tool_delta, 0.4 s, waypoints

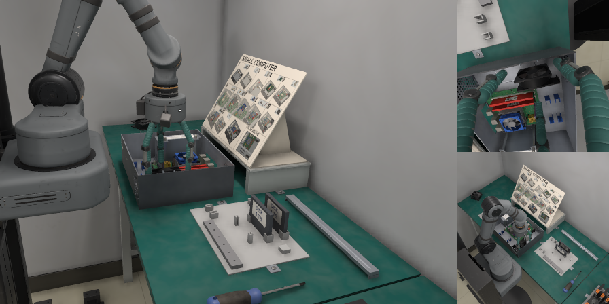R -146 402 925, 0 100 0, -62 0 -79, 104. Base. Camera 491, 2 35 94, 100 -5 0

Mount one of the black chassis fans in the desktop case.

R500499500500500500460 B500500500
